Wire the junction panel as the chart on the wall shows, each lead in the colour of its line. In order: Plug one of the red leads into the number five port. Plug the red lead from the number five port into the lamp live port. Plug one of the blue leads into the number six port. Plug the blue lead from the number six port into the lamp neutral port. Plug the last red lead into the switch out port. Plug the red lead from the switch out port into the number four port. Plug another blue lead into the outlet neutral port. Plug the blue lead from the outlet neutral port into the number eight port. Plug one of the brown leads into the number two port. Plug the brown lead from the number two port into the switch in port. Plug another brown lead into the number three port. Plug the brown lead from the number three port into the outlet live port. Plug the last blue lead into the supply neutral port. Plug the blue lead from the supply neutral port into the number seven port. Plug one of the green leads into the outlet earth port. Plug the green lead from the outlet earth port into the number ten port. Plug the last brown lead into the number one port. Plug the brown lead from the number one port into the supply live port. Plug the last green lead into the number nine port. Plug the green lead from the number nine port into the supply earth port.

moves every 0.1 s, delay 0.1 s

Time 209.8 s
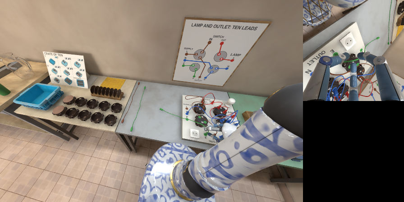C551 R583641308454579540487450585024t500480647i517510647m483510647e561530269 E512552

R468505528479533519500
R470507531479533519500
R471508531479533519500e492503518
R471509530479533518500e492504520
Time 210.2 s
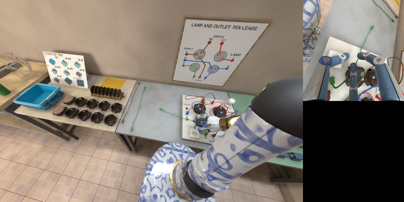C552 R569644320451578538542483589024t500480646i517510647m483510647e556530271 E512552

R470511531478534518500
R471511531478534518500
R472511531479533518500
R471511531478533518500
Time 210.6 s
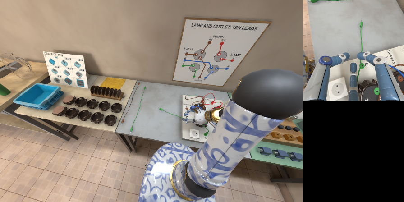C552 R556648333448577537578526557024t500480646i517510647m483510647e553532280 E512552

R471511531477533518500
R471511531477533517500
R472511531478533516500
R472512530478532516500
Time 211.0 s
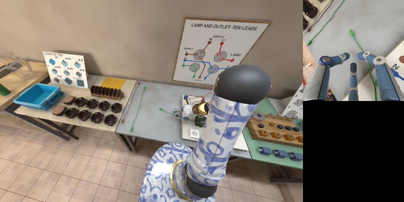C552 R543653347446576535582558501024t500480646i517510647m483510647e549536290 E512552

R473515528482526513500
R476518526488518510500
R484518518494509505500
R492516510
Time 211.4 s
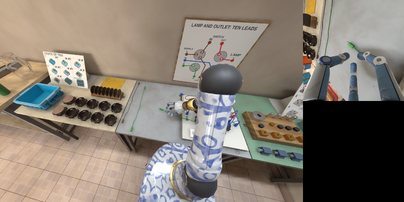C552 R532660358444575535564566461024t500480646i517510647m483510647e545542300 E512552

R498511504501501500500
R500505501
hold
hold
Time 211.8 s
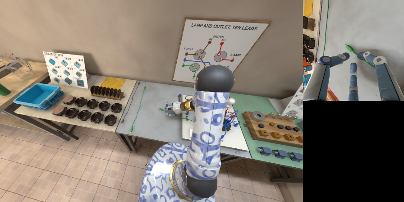C552 R531664359444575535563566460024t500480646i517510647m483510647e544545304 E512552

hold
R485504510500497500500e490506507
R471509518500495500500
R474513516
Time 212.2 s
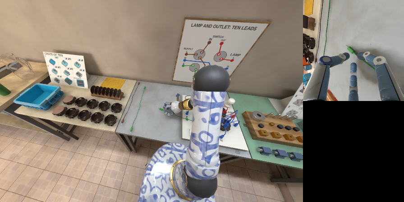C551 R526665362443575534564566462024t500480646i517510647m483510647e543546306 E512552

R485514508500499500500
R493512503
R497508502
hold
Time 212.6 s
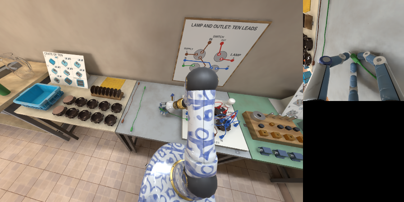C552 R520670366442575532565566463023t500480646i517509646m483509646e539551310 E512552

R500502501
Ri501503501m500503501
hold
Rt500502500i499501501m502502501
Rt500508500i497500501m504500501
R499502500t500505500
R499502500t500505500i496499500m505499500
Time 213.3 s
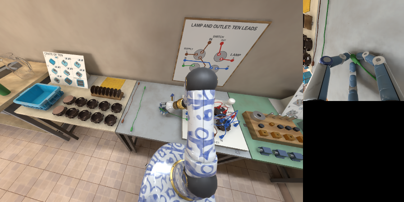C551 R520671366442575533565566463018t500482647i515507646m484507646e539552311 E512552

R500502500t500504500i496499500m505499500
Rt500503498i496500498m505500498
Rt500511494i486494492m515494491
R500500501t500519488i475488482m525488481
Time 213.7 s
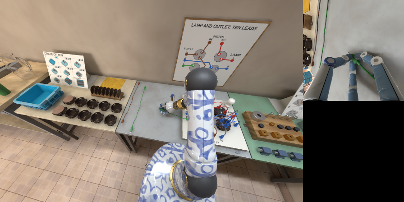C551 R520671366442575533565566463011t500488647i513505646m487504647e539552311 E512552

R500498501t500521486i470486477m530486476
R500497500t500519488
R501496500t500516490m530487477
R501492500t500514492i470487477
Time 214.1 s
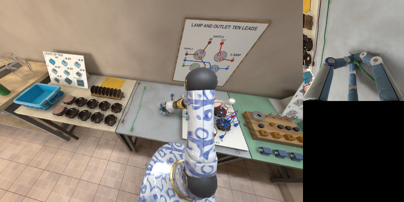C552 R520671366442575533565566463003t500495642i511503645m489503645e539552311 E512552

R500487500t500513492m530487476
R501477499499499496500
R503468498498499491500
R514464492495498483500i469488476m531488476
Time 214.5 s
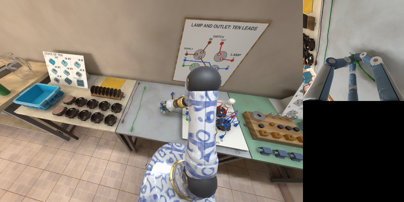C552 R520665366444576532567565463003t500495642i511503645m489503645e539547306 E512552

R527464485493496477500
R536465482492495473500
R541466480491495471500t500512493
R543468479489495470500i469489476m532488475e482489471
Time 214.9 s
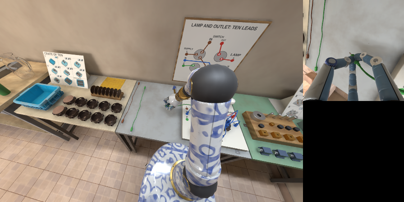C551 R531650360468592523584538463003t500495642i511504645m489503645e533536289 E512552

R545471477488496470500
R546477477488495470500
R548482476487495470500t500511493i468489475m532489475
R549490475486495470500
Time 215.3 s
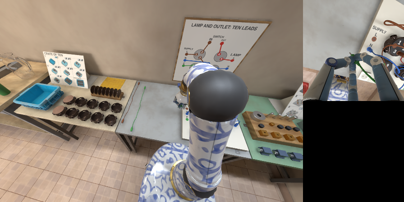C551 R551638350508599507594494467003t500496642i511504645m489503645e528532279 E512552

R550496474486495470500
R551501474486495471500t500510494i467489474m533489474
R550506474486496474500
R545512476491498483500
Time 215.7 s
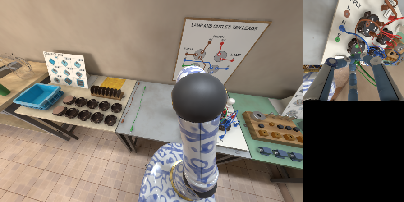C551 R574636338547588491585452479003t500496642i511504645m489504645e520535281 E512552

R538517480
R525518486
R512516493t500509495
R503511497
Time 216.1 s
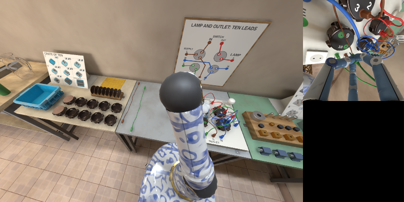C551 R590642330560579485577439484003t500496642i511504645m489504645e516540289 E512552

R501505499t500508495i466489473m534489473
hold
hold
Rt500507496i466490474m533490474
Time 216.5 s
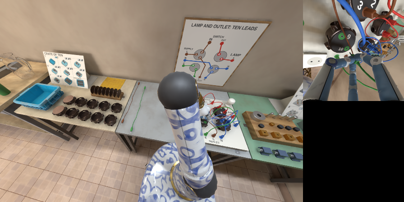C551 R591645329560579485577438484003t500495642i511504645m489504645e515541291 E512552

hold
hold
R500505500500499499500i466490473m534490473
R500510499501499499500t500506497
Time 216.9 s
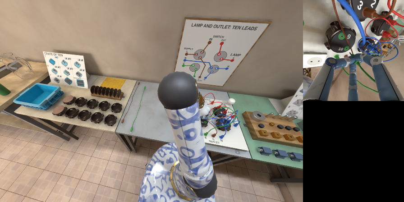C551 R591645329560579486577438485003t500495642i511504645m489504645e515541291 E512552

R500509499
R500506500i466491473
R500506500t500506497
R500507500
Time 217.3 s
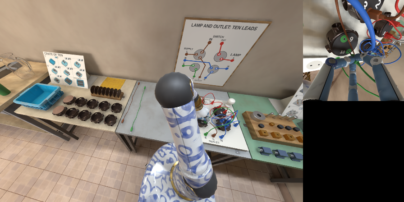C551 R591649329561578486577438485003t500495643i511504645m489504645e514543293 E512552

R500508500t500505497
R501509500m534491473
R502510500t500504498
R502510500t500516489i471485477m530485477
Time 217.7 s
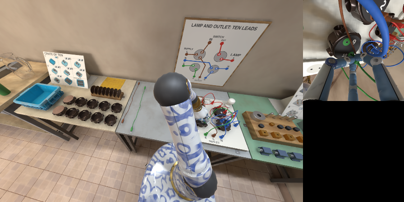C551 R591652329561578486577438485003t500496642i511505645m489504645e513545296 E512552

R502510499
R503509499i471485478
hold
Rt500513491
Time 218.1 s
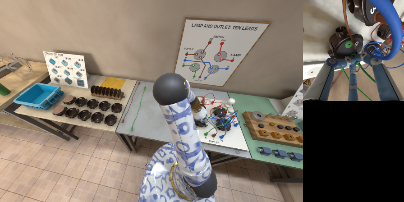C551 R591654329561578487577438485002t500498641i511505645m489504645e513547297 E512552

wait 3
R503504499t500510493i474487480m527487480
R503503499t500500499i485493491m515494491
R503502499t500487505i500502500m500502500
R503501499t500483506i506506502m494506502
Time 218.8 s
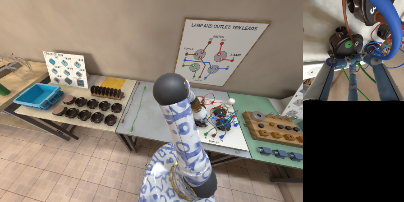C551 R591654329561578487577438485003t500497640i512504645m489504645e513547297 E512552

Rt500482506i506507502m494507502
R502500500i506507502m494507502
R499498500t500489504i503503501m497503501
R496495501t500488505i500500501m499500500
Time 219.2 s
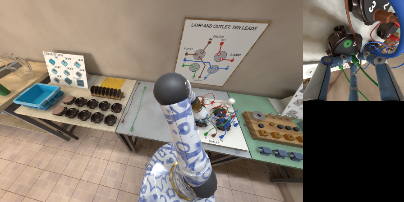C551 R591654329561578486577438484021t500486644i518511646m482511647e513546297 E512552

R490488502t500489505i499499500m501499500
R485480503t500491504
R481469504t500499501
R477461504499499501500t500504499
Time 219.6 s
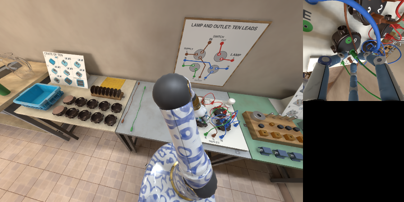C552 R586647330561578487577438485028t500474649i517511647m483510647e512543292 E512552

R465463506493496505500t500506498
R452471509487492511500
R442488511484490515500
R438503510483488517500t500501499
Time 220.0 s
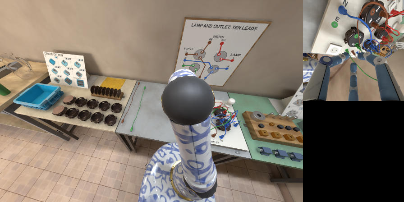C551 R569633333553583483584446499024t500480647i517510647m483510647e516535279 E512552

R436511510483487518500
R437513510484487520500
R437514511485487521500
R436514511486486521500
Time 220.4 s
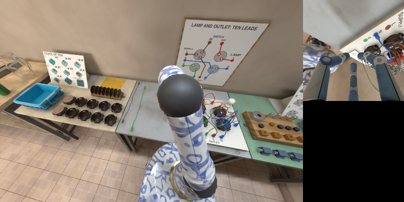C551 R541638337535589471592472526024t500480646i517510647m483510647e515538285 E512552

R436514510487486522500
R436515510488486523500
R436515510489486523500e490522525
R436515510490486524500
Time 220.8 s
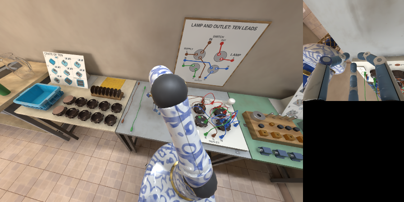C551 R513644341515590459587508548024t500480646i517510647m483510647e511546295 E512552

R435515510491486524500
R436515510492487525500
R436516510493487525500
R436516510494487526500
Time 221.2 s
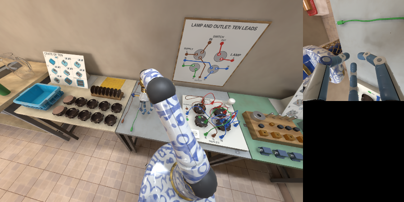C552 R485650345494585448567542561024t500480646i517510647m483510647e507557306 E512552

R435516510495488526500
R437517509496489525500
R444518508497493519500
R453519506499497511500
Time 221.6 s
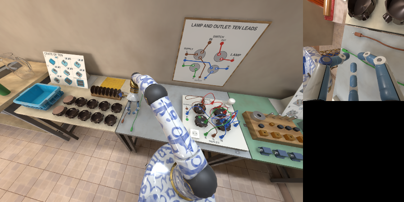C552 R458656349477576439537564567024t500480646i517510647m483510647e504575317 E512552

R468520504500499506500
R484518502
R494511501
R498505500
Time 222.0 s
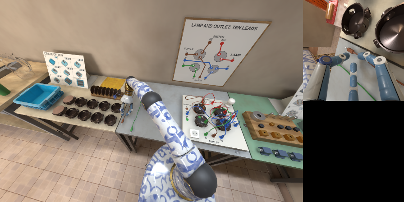C552 R446664350473574438531567567024t500480646i517510647m483510647e500590321 E512552

hold
hold
hold
R497503486500501500500
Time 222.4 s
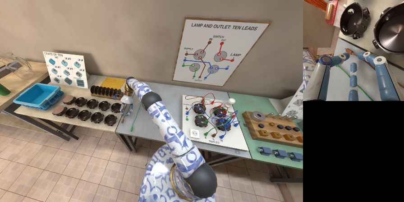C552 R446664350472574439531567567024t500480646i517510647m483510647e500591321 E512552

R494507473e492473484
R495510474
R497513484
R499512492
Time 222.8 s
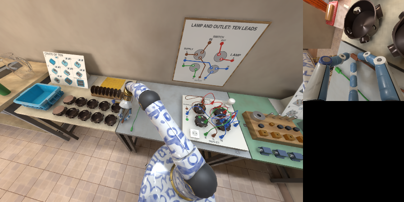C551 R444668341472574439532568567024t500480646i517510647m483510647e498584317 E512552

R499508496
R500504498
hold
Rm499502501
Ri501503501m498503501
